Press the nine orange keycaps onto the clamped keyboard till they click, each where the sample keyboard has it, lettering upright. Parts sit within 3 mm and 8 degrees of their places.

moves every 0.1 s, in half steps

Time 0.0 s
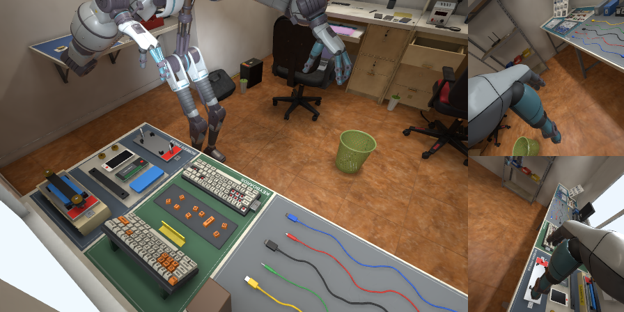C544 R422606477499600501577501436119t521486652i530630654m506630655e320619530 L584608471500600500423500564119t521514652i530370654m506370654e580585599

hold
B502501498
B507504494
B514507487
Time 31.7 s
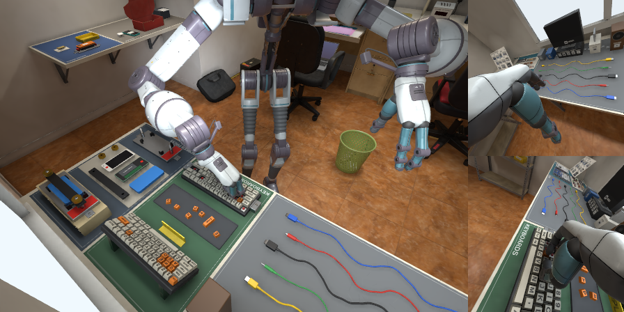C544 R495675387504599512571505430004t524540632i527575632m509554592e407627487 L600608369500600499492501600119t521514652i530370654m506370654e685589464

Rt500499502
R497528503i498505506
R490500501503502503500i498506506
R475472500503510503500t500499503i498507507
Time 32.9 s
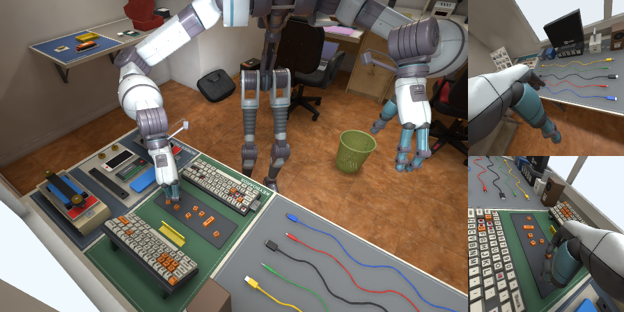C544 R450671380513599503510501401007t524539633i526578635m509554592e390614508 L600608368500600499492501600119t521514652i530370654m506370654e685589464

R443532494497524503500
R479536499499510501500
R496524499
hold
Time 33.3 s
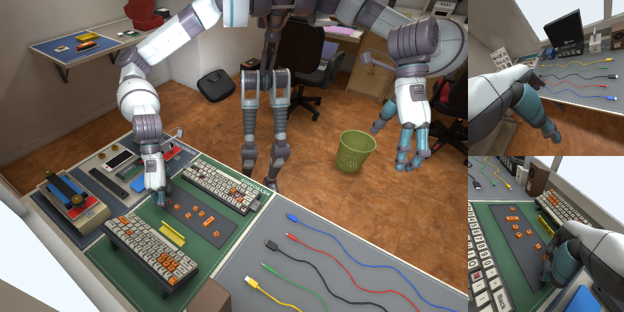C544 R443677379513599500499500400007t524539633i526578635m509554592e390615510 L600608369500600499492501600119t521514652i530370654m506370654e685589464

hold
hold
R499510493
R496516484
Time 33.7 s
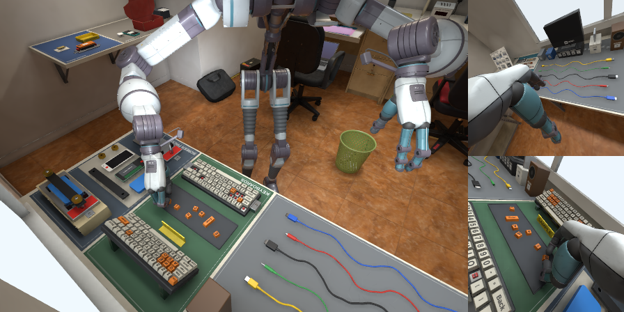C544 R442678378512599500499500400007t524539633i526578635m509554592e391616510 L600608369500600499492501600119t521514652i530370654m506370654e685589464

R496516487
R499510493
R500504497
R500502500
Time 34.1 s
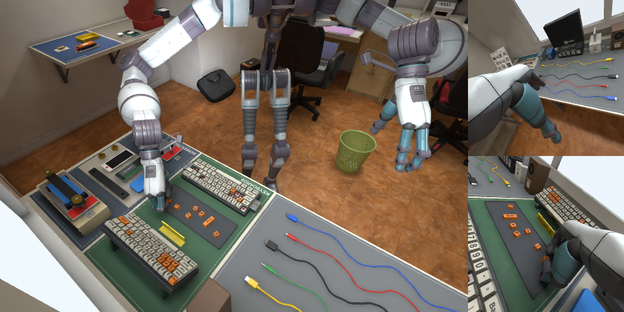C544 R442680376512599500499500400007t524539633i526578635m509554592e392618509 L600608368500600499492501600119t521514652i530370654m506370654e685589464

hold
Rt500503500i500496500
R500500500t500504500i500495500
Rt500504500i501495500
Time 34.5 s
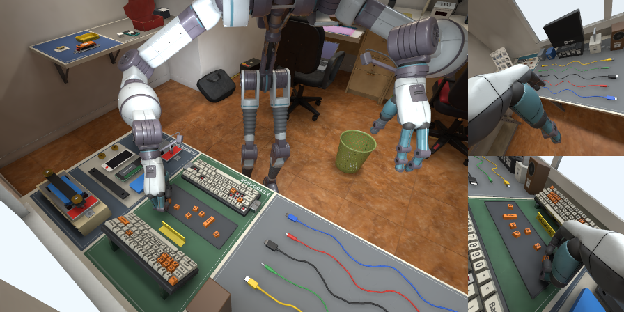C544 R442680376512599500499500400003t524541633i527575636m509554592e392618509 L600608368500600499492501600119t521514652i530370654m506370654e685589464

Rt500503500i501495500
Rt500499500i500498500
Rt500500499i500498499
Rt501502498i501497498m500500496
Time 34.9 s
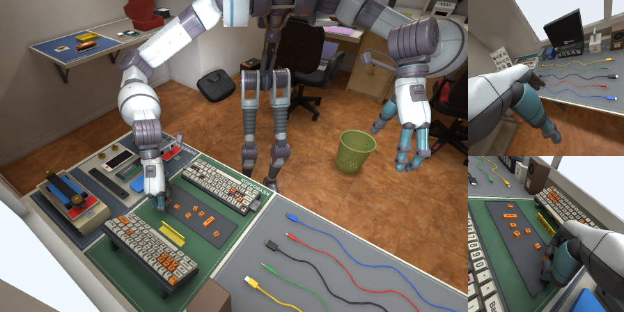C544 R442680376512599500499500400001t524541633i527572636m509554592e392618509 L600608369500600499492501600119t521514652i530370654m506370654e685589464

hold
Rt501504499i501497499m500500496
Rm500500496
Rm500500496
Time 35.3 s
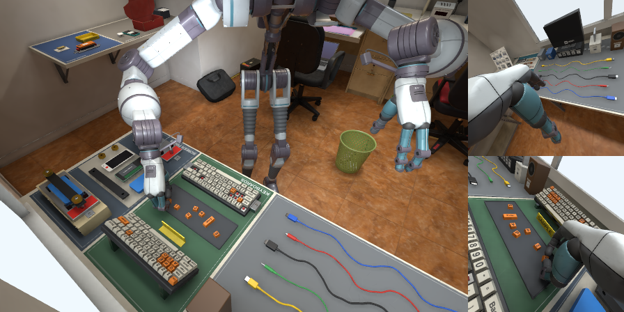C544 R442680376512599500499500400001t524542633i528572636m509554587e392618509 L600608368500600499492501600119t521514652i530370654m506370654e685589464

Ri500496498m500500496
hold
R501488501m500500497
R504466501500502500500
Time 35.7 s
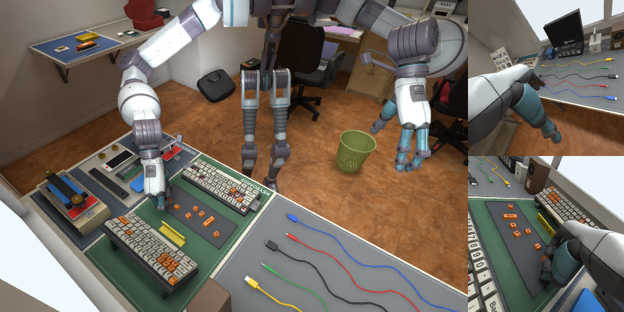C544 R442679377512599500499500400001t524542633i527572636m509554583e392618509 L600608368500600499492500600119t521514652i530370654m506370654e685589464

R527452502500510500500
R564456507500524500500
R596472512500534500500
R612488513501538501500
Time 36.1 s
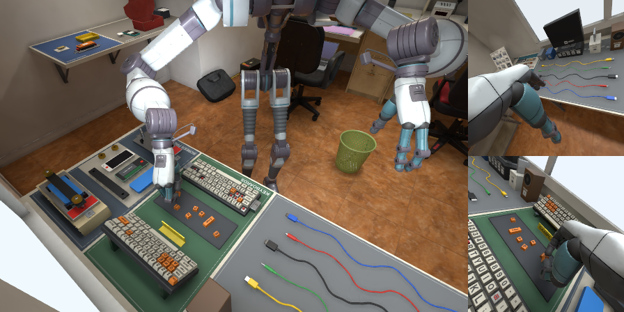C544 R454670378513599498483500401001t524542633i527572636m509554581e396623506 L600608369500600499492501600119t521514652i530370654m506370654e685589464

R617500513501540501500
R619502512500542500500
R619502512500542500500
R619502512501542501500e612576440
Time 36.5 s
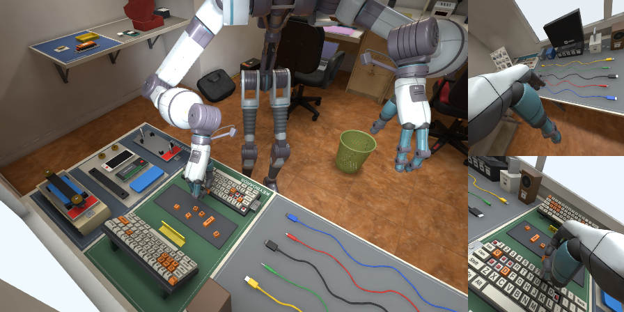C544 R476670380512599494458500409001t524542633i527572636m509554581e416643497 L600608368500600500492500600119t521514652i530370654m506370654e685589464

R612502513500538503500e611562441
R599502512500534503500e605550449
R576506509501526501500
R547514504501516501500
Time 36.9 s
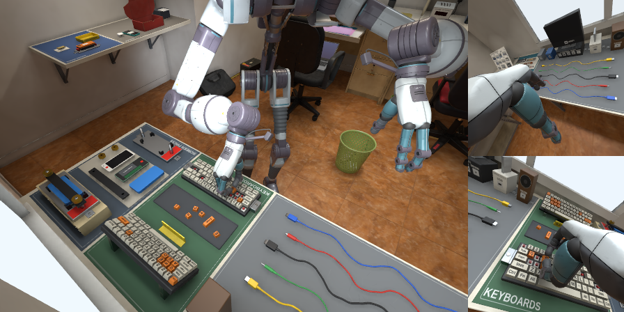C544 R498670382510599491435500424001t524542633i527572636m509554581e437654487 L600608368500600499492501600119t521514652i530370654m506370654e685589464

R523516503
R507508501
hold
hold
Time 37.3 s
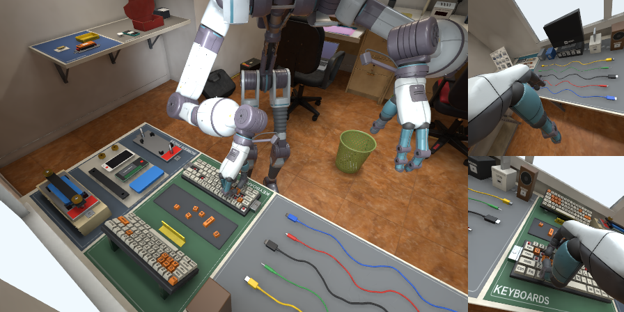C544 R502672383509599491431500427001t524542633i527572636m509554581e441656487 L600608368500600499492501600119t521514652i530370654m506370654e685589464

hold
R500504497500498500500
R499508496500496500500
R499508496
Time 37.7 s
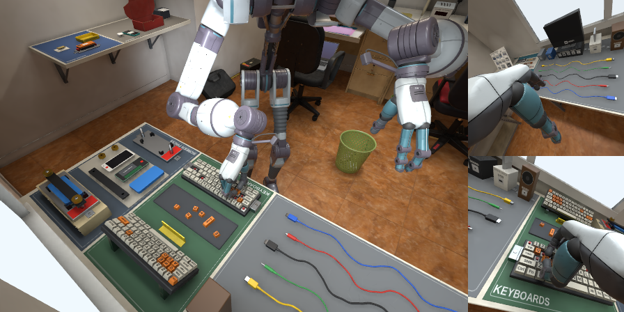C544 R502673382509599492432500426001t524542633i527572636m509554581e440655487 L600608368500600499492501600119t521514652i530370654m506370654e685589464

R499506499
R500506500
Ri500497499m500501499
Rt500501500i500499500m500501500
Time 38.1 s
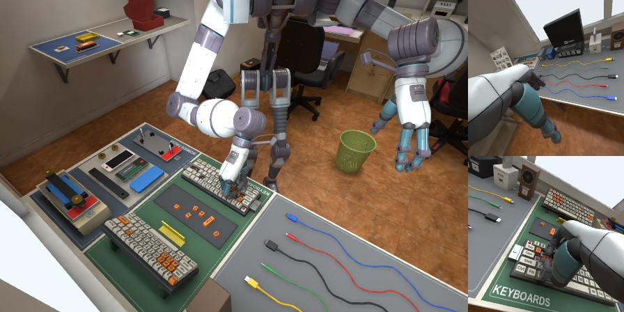C544 R502674382509599492433500426002t524542633i527572636m509555581e440656487 L600608369500600499492501600119t521514652i530370654m506370654e685589464

Rt500499500i500501500m500499500
Rm500499501
Rt500498500
R500502500i500502500
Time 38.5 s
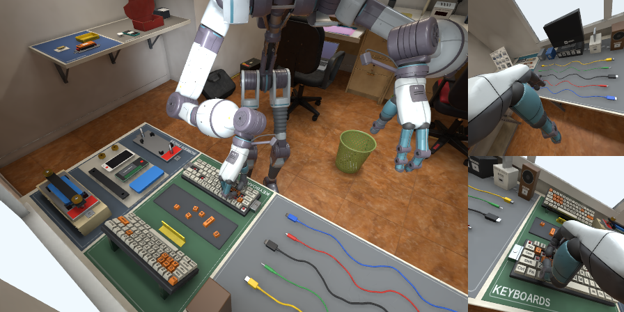C544 R501674382509599492433500426002t524541633i527573636m509554582e440656487 L600608368500600499492501600119t521514652i530370654m506370654e685589464

Rt500495501i500504500
Rt500495501
Rt500494501
hold
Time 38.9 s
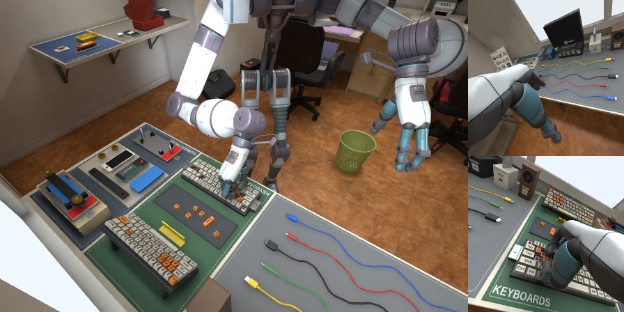C544 R501674382509599492432500426007t524538633i527576636m509554582e440656487 L600608369500600499492501600119t521514652i530370654m506370654e685589464

Rt500496501
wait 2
R503496503503498497500
R507492507504498496500t500499502
R513492516506500494500t500501501i500501500m500500501
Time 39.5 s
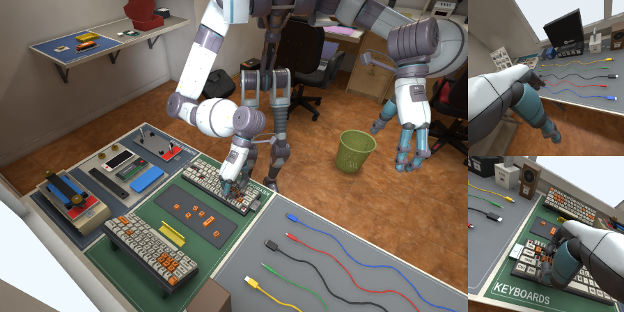C544 R502673383511599493433502426011t524534634i527577636m509554582e440656487 L600608368500600499492501600119t521514652i530370654m506370654e685589464

R517498520507500493500t500504500m500500506
R513502516t500504499m500500508
R506504509m500500507
R503508503m500500505
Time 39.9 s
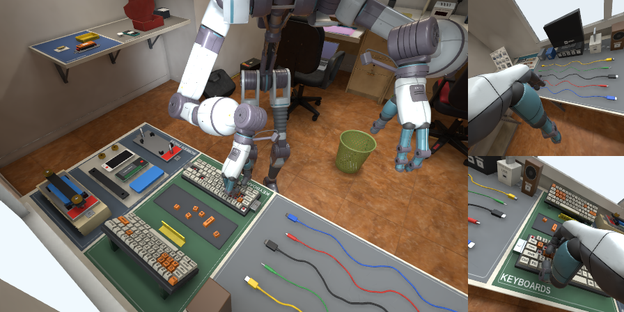C544 R505673386514599496433506426007t524538634i527577636m509554590e442657488 L600608369500600499492501600119t521514652i530370654m506370654e685589464

R500514500
R499526499i499500500
R499538499e496502510
R501538501
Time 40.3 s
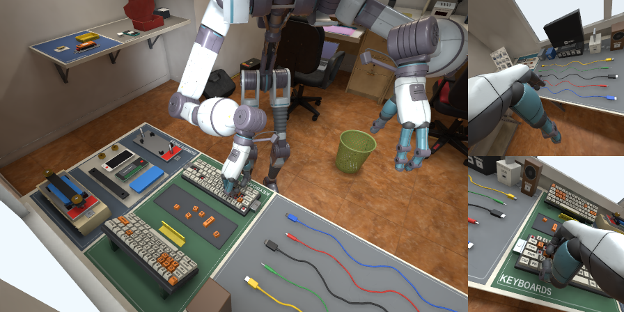C544 R505674386514599495433505426005t524539632i527575632m509554592e441657489 L600608369500600499492501600119t521514652i530370654m506370654e685589464

R500536503i499503504
hold
Rt500500502i499503505
R501530501506500500500i498504506
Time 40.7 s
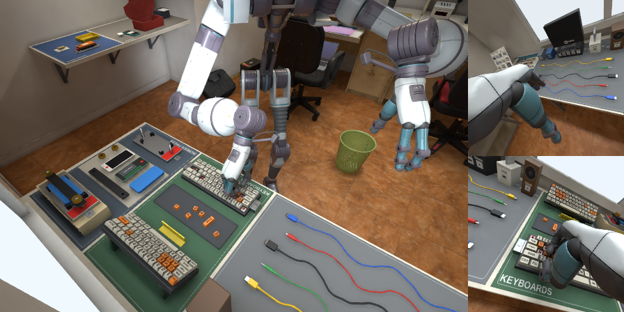C544 R505675386514599495433505426006t524539631i527576632m509554592e441657489 L601608369500600499492501600119t521514652i530370654m506370654e685590464

R499504499t500500503
R496480490506502500500i498505506
R480474455501510501500i498505505
R466478418497520503500t500500499i499502501e520480446
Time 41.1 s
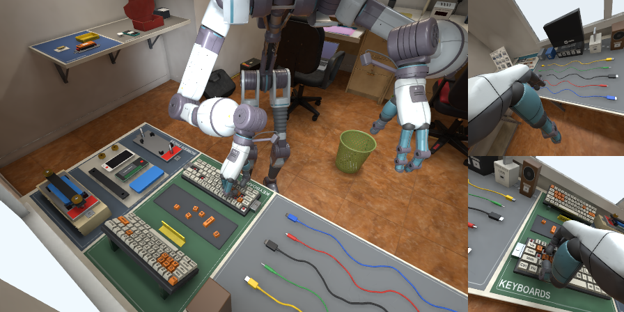C544 R503671382513599496431506428008t524539634i525580639m509554592e443656485 L600608368500600499492501600119t521514652i530370654m506370654e685590463

R461492404497524503500i501498498e524478439
R458498401497524503500i501497497
R458500401496522504500
R461500404496522504500
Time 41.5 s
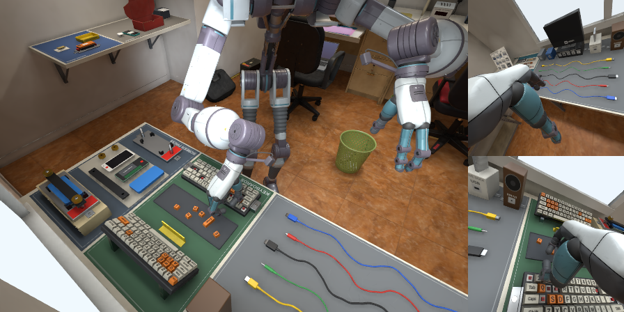C544 R494670360510599492419503441007t524539633i526578636m509554592e449651471 L600608368500600499492501600119t521514652i530370654m506370654e685589464

R466514421496520504500i500500499m500500501
R475528441496514504500e520486469
R486534466496508504500e507494487
R493530487
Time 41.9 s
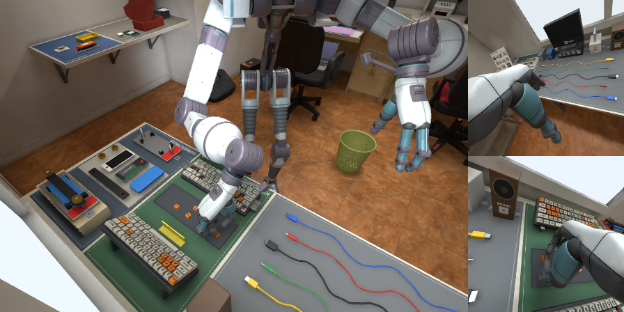C544 R488675347506599490413501450007t524539633i526578635m509554593e454648464 L600608368500600499492501600119t521514652i530370654m506370654e685589464

R499520499
hold
hold
hold
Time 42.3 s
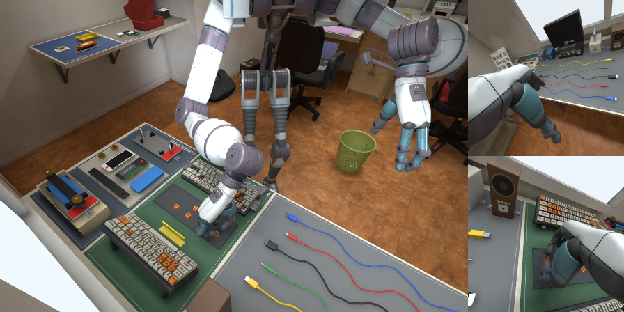C544 R488677346506599489413500450007t524539633i526578635m509554593e454649465 L600608369500600499492501600119t521514652i530370654m506370654e685589464

hold
hold
R492508500500498500500
R484514499
R487514499500498500500
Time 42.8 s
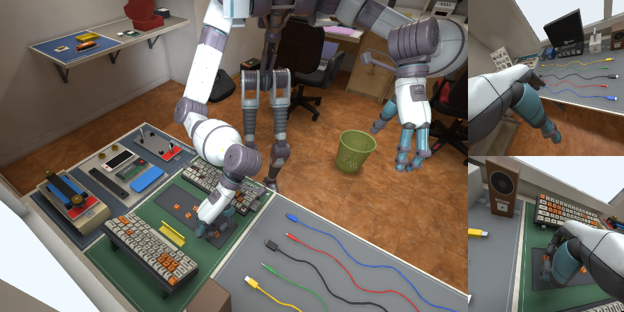C544 R487678346506599489414500450007t524539633i526578635m509554593e453649465 L600608368500600499492501600119t521514652i530370654m506370654e685589464

R493508499500498500500
R497506500
hold
hold
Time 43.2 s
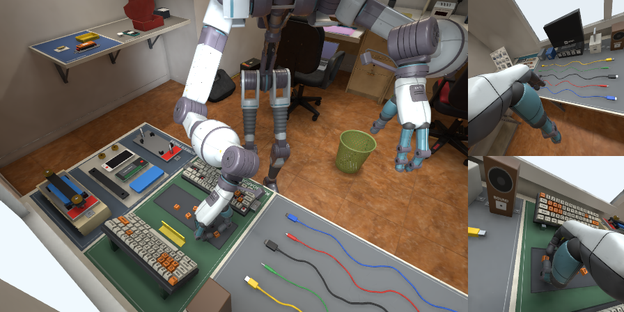C544 R486680346506599489414500449007t524539633i526578635m509554593e453649466 L600608368500600499492501600119t521514652i530370654m506370654e685589464

Rt500501500i500498500
Rt500505500i501495500
hold
Ri501495500
Rt500503500i500495500
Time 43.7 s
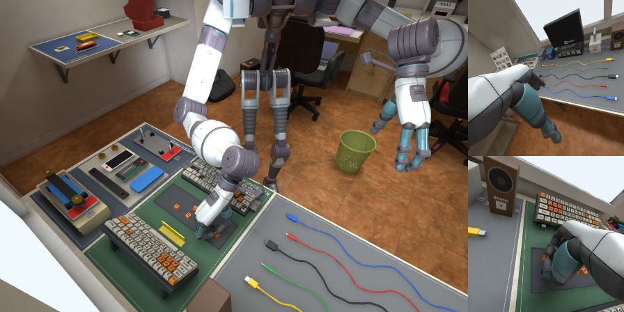C544 R486680346506599489414500449000t524543633i527573636m509554593e453649466 L600608368500600499492501600119t521514652i530370654m506370654e685589464

Rt500500499i500499499m500500499
Rt500502498i500498498m500500496
hold
Rt501504499i501496499m500500496
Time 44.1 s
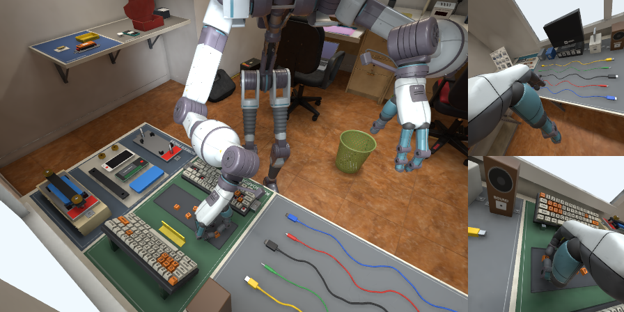C544 R486680346506599489414500449001t524542633i527573635m509554590e453649466 L600608369500600499492501600119t521514652i530370654m506370654e685589464

Rm500500496
Rm500500496
Ri500496498m500500496
hold
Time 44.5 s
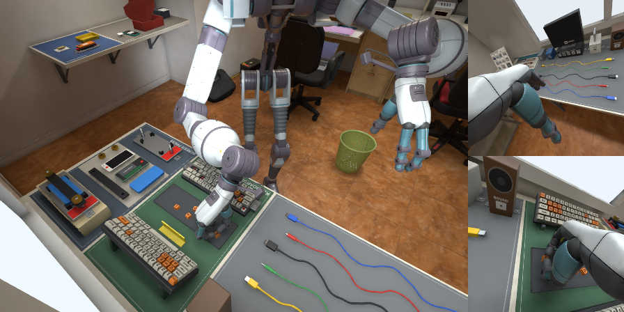C544 R486680346506599489414500449000t524543633i527572636m509554585e453649466 L600608369500600499492501600119t521514652i530370654m506370654e685589464

R500496500m500500497
R500476503
R503456511500498500500m500501498
R514452545500490500500
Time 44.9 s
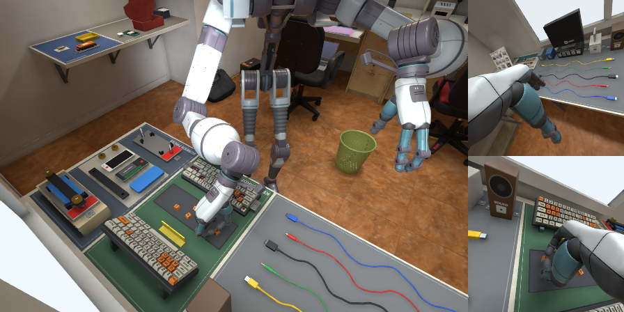C544 R486676347506599489414500449000t524542634i527572636m509554582e452649466 L600608368500600500492500600119t521514652i530370654m506370654e685589464

R525462579500482500500e460510542
R531480602501478499500e453516558
R531492608503478500500e455518565
R531502599503480500500e463516562
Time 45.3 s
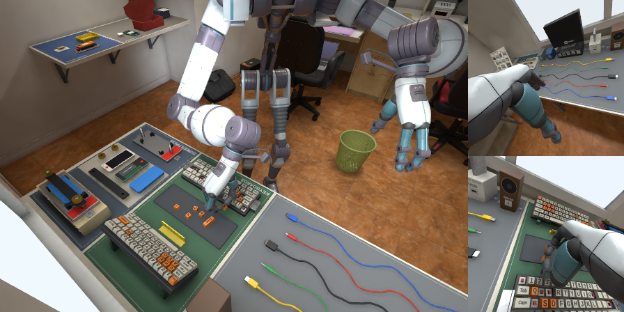C544 R491669364507599490422499438001t524542634i527572636m509555581e443652477 L600608369500600499492501600119t521514652i530370654m506370654e685590464

R528504582501482499500
R518512555503488500500
R510518533503492500500
R504512513
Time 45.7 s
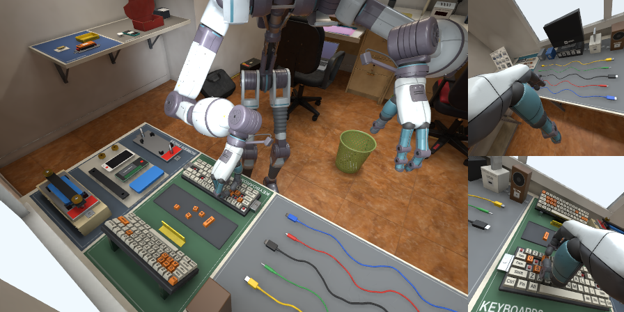C544 R496671380508599491429499429001t524542634i527572636m509555581e438654487 L600608369500600499492501600119t521514652i530370654m506370654e685589464

hold
hold
hold
R500506500500498500500
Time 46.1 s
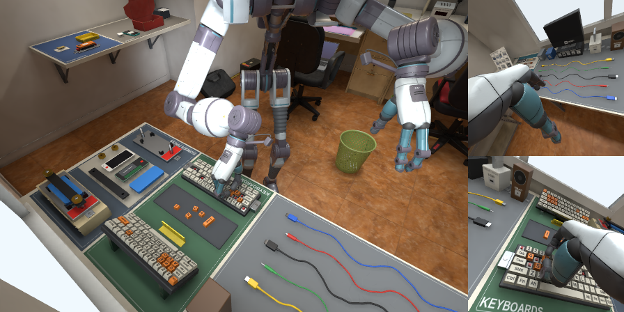C544 R496672381508599491430500429001t524542634i527572636m509555581e438654487 L600608368500600499492501600119t521514652i530370654m506370654e685589464

R499510499500494500500
R499510499
R500508500
R500508500
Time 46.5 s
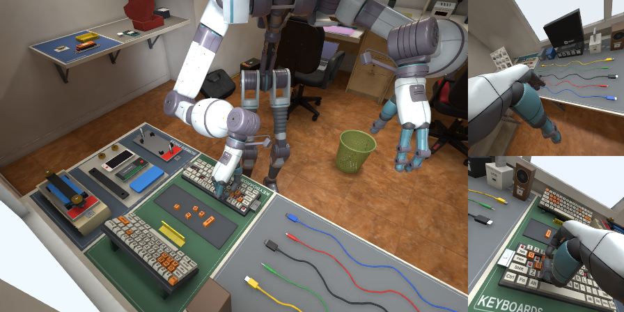C544 R496674381509599492432500427001t524542634i527572636m509555581e437654488 L600608368500600499492501600119t521514652i530370654m506370654e685589464

Rt500503499i500497499
R500502500t500501500i500499500
Rt500499500i500501500
hold
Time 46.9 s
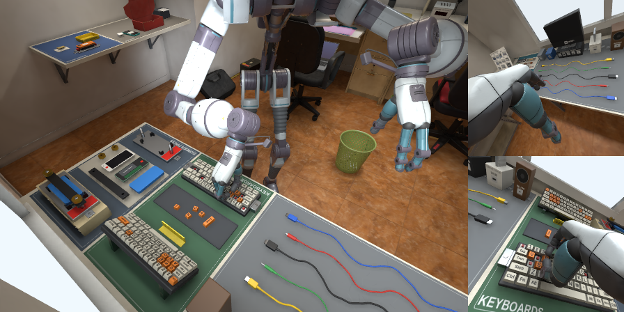C544 R496674381509599492432500427001t524542634i527573636m509555581e437654488 L600608369500600499492501600119t521514652i530370654m506370654e685589464

Rt500498500i500501500
Ri500502500
R500502500t500495501i499504500
Rt500495501i499505500
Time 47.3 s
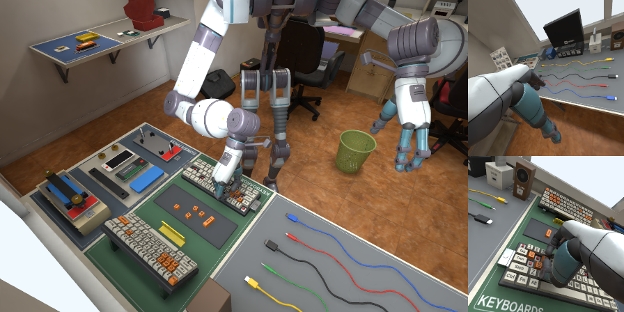C544 R496674381509599492432500427004t524541633i527575635m509555581e437654488 L600608369500600499492501600119t521514652i530370654m506370654e685589464

Rt500495501
Rt500495501
Ri500501500
hold
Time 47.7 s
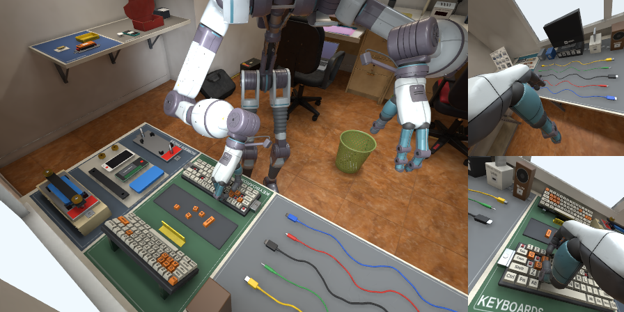C544 R496674381509599492432500427009t524537633i526578635m509555581e437654488 L600608369500600499492501600119t521514652i530370654m506370654e685589464

hold
Ri500499500
hold
Rt500498502
R503498503503500497500
R507492507504500496500
R513494516506500494500
R517498520507500493500t500502499m500499504
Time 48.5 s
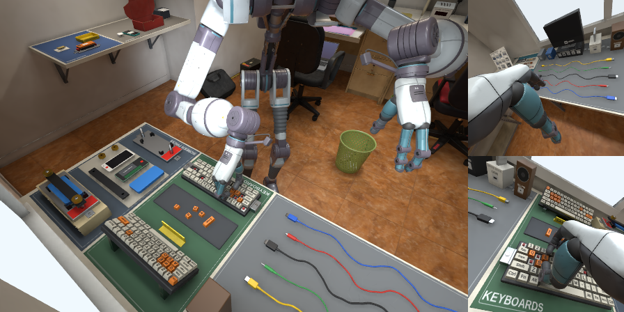C544 R498673382512599494432504427011t524535635i526577635m509555581e438655488 L600608368500600499492501600119t521514652i530370654m506370654e685589464

R513502516t500503499m500500507
R506504509t500503499m500500508
R501508501t500502499m500500506
R500514500m500500504e493498501
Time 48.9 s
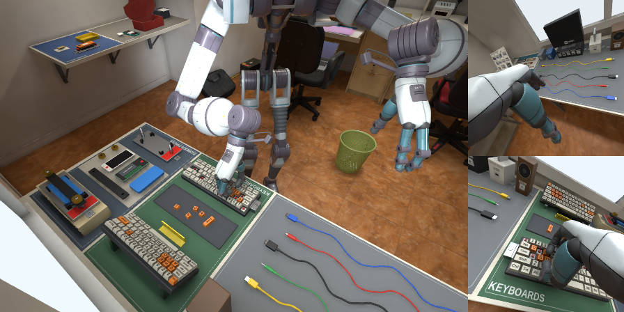C544 R499673385513599496432507427008t524538634i526577635m509555589e439656489 L600608369500600499492501600119t521514652i530370654m506370654e685589464

R499526499
R499538499
R500538500
Ri499504504
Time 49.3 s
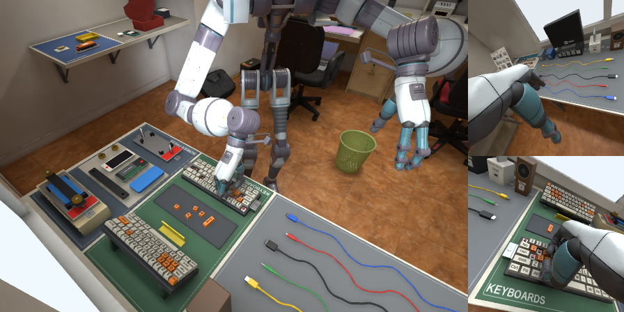C544 R499675384514599494432505427005t525539632i527575632m509555592e438655490 L600608369500600499492501600119t521514652i530370654m506370654e685589464

Rt499500502i499504505
R503534500506498500500i498505506
Rt499500503i498505507
R501530499i498506507
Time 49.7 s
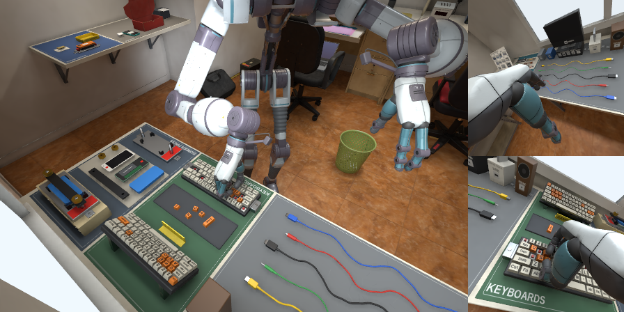C544 R499675384514599495432505427005t525540632i527575632m509555592e438655490 L600608369500600499492501600119t521514652i530370654m506370654e685590464

R500506497t499499503i498506508
R492480491i498507508
R462476467501502501500i498507506
R431480445499504501500t500500499i499503501e473472482
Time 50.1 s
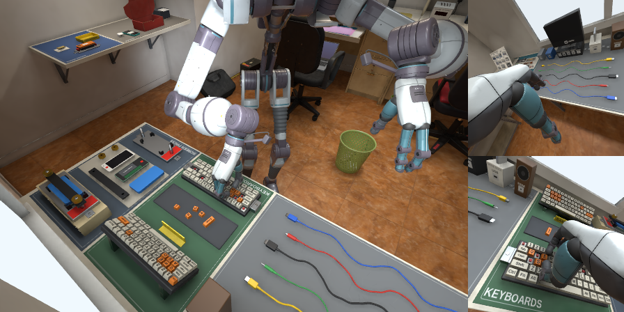C544 R495672381513599496432506427009t524539635i525581640m509555592e437654487 L601608368500600499492500600119t521514652i530370654m506370654e685590463

R415490437497506503500i501497496m500500501e468468481
R415498437497506503500
R429516446497504503500i501497496
R448528459494502503500i500499498
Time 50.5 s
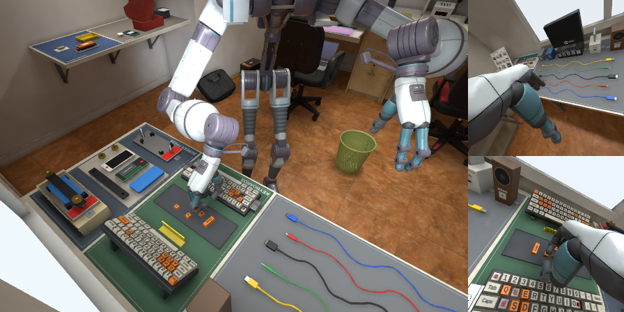C544 R480671369511599494429504430007t524539634i526578637m509554593e432649484 L600608369500600499492501600119t521514652i530370654m506370654e685589464

R470534479496502504500
R489530494496502504500
R500518500
hold
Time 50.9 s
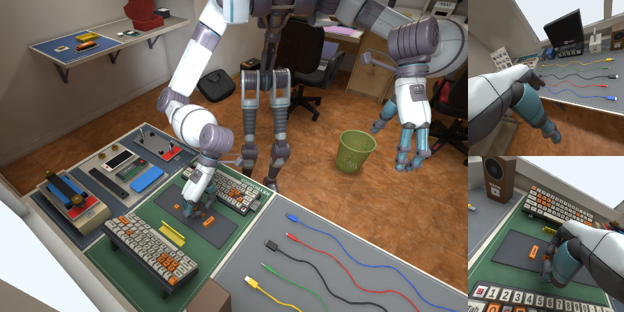C544 R474677365509599492428500430007t524539634i526578635m509554593e431649485 L600608369500600499492501600119t521514652i530370654m506370654e685589464

hold
hold
hold
hold
R493508499
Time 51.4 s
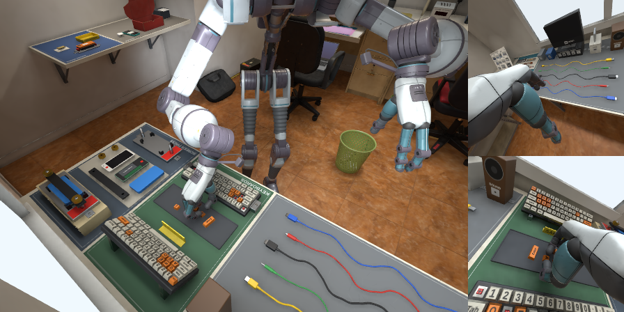C544 R474677365509599491428500430007t524539634i526578635m509554593e431649485 L600608368500600499492501600119t521514652i530370654m506370654e685589464

R487514496500498500500
R489514497
R494508497
R499504499
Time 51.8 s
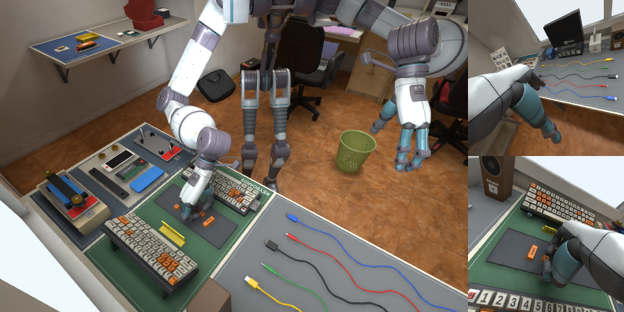C544 R472680364509599492429500430007t524539634i526578635m509554593e430649486 L600608368500600499492501600119t521514652i530370654m506370654e685589464

R500502500
Rt500501499i500499500
Rt500505499i500495500
Rt500504500
Rt500504500i500495500
